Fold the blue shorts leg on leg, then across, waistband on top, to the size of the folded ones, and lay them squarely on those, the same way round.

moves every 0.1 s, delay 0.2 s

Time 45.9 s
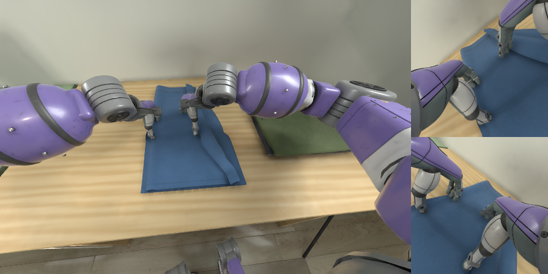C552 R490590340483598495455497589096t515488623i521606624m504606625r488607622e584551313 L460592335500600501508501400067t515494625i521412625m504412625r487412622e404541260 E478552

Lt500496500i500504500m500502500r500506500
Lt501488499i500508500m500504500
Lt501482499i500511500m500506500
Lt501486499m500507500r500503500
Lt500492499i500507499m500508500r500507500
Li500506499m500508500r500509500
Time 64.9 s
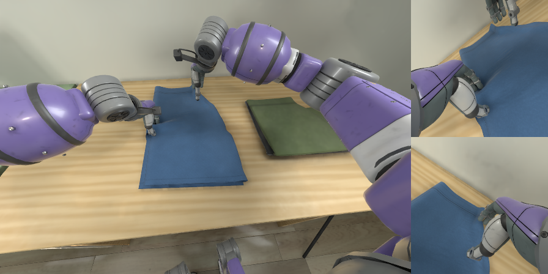C552 R496580370491599495484504599067t515506625i521588625m504588625r488588622e574543319 L460592335500600501508501400040t515481624i521426625m504425625r487432622e404541260 E478552

R512499478502503497500
R511500478502503497500e511496497
R511500478501502496500
R511501479501502497500
R510505479
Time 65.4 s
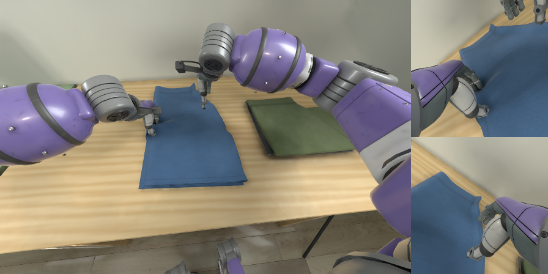C552 R503579359497600499489500599067t515506625i521588625m504588625r488588622e580543317 L460592335500600501508501400040t515481624i521426625m504425625r487432622e404541260 E478552

R508509479
R507511480499500499500
R507512479
R507512479
R506510481
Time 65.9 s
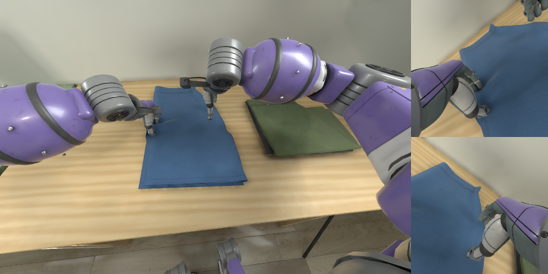C552 R508582347500600500491499600067t515506625i521588625m504588625r488588622e585544315 L460592335500600501508501400040t515481624i521426625m504425625r487432622e404541260 E478552

R504506488
hold
hold
hold
hold
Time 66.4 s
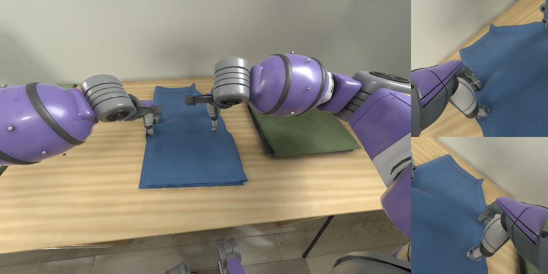C552 R511586339500600500491500600067t515506625i521588625m504588625r488588622e589546313 L460592335500600501508501400040t515481624i521426625m504425625r487432622e404541260 E478552

hold
R499501501
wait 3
R500502500
R500506500
R501508500
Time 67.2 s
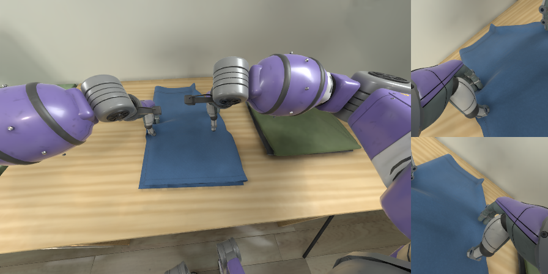C552 R510586340500600500491500600067t515506625i521588625m504588625r488588622e588546313 L460592335500600501508501400040t515481624i521426625m504425625r487432622e404541260 E478552

R501509501
R500508500
R500506500
R500504500
R500503500
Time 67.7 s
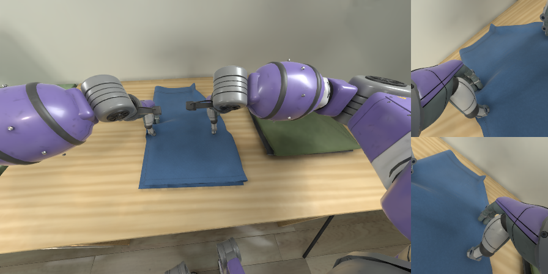C552 R511591339500600500491500600067t515506625i521588625m504588625r488588622e589548312 L460592335500600501508501400040t515481624i521426625m504425625r487432622e404541260 E478552

R500503500
R499504500
R500504500
R500504500500500500500
hold
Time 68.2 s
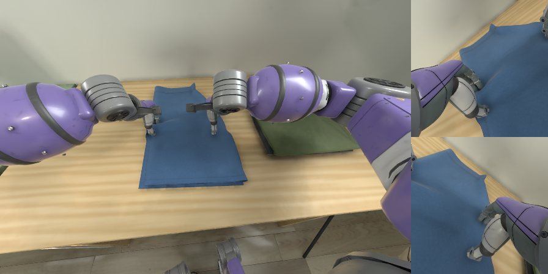C552 R511592340500600500491500600068t515505624i521588625m504588625r488588622e589548312 L460592335500600501508501400040t515481624i521426625m504425625r487432622e404541260 E478552

hold
Ri501500500
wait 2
Rt500505500i500495500m500495500r500496500 Lt500493499i500504499m500503500
R500503500 Lt501481496i499511498m500506499
Ri500495500m500495500r500496500 Lt502469491i499518496m500510498
Rt500505500i500495500m500495500r500495500 Lt503470490i499518495m500511498r500502500
Rt500505500i500495500m500495500r500495500 Lt502480492i500514496m500510498r500504500
Rt500505500i500495500m500495500r500495500 L500503499t502484494i500514496m500508499r500506500
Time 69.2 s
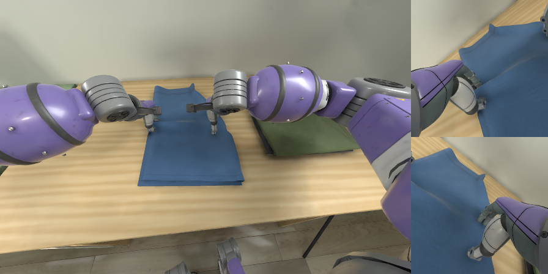C552 R511592340500600500491500600062t515507624i521584625m504584625r488584622e589549312 L460592335500600501508501400010t516460619i520438623m504432623r487432622e404541260 E478552

Rt500505500i500495500m500495500r500495500 Lt502484493i500515496m500508499r500506500
R500504500t500506500i500495500m500495500r500495500 L500504499t502482492i499516495m500508498r500505500
Ri500495500m500495500r500495500 Lt502481491i499517494m500508498r500505500
Rt500506500i500495500m500495500r500494500 Lt502480491i499518494m500508498
R500503500i500495500m500495500r500494500 Lt502479491r500504499
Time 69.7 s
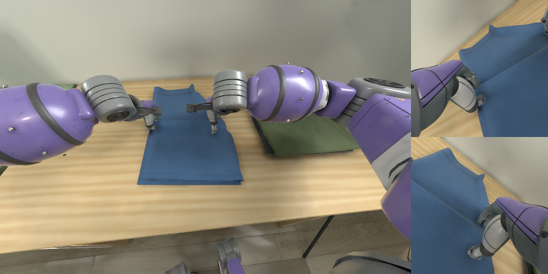C552 R511592340500600501491499600053t515509624i521578625m504578625r488576622e589549312 L460592335500600501508501400004t517459620i520439624m504439623r487439622e404541260 E478552

Rt500506500i500495500m500495500r500494500 Lt502478490i500519493m501509497
Rt500506500i500495500m500495500r500494500 Lt502477489i500520493m501509497r500504499
Rt500506500i500495500m500495500r500494500 Lm501509497
Rt500506500i500494500m500495500r500494500 L500504499t501476488i498520492m500509496r500503500
Rt500506500i500494500m500495500r500494500 Lt501475488i498520492m500510497r500503500
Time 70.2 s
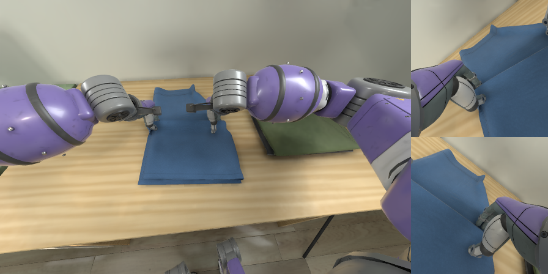C552 R511592340500600500491500600044t515513624i521572626m504571625r488566622e589549312 L460592335500600501508501400003t518459621i522441625m504442624r487443622e404541260 E478552

Rt500507500i500494500m500495500r500494500 Lm500510496
Rt500507500i500493500m500495500r500494499 Lt501474487i498521491r501503499
Rt500507500i500493500m500495500r500494499 Lt501473487m501510496r501503499
Rt500508500i500492499m500495500r500494500
Rt500508500i500492499m500495500 L500504499i493519492
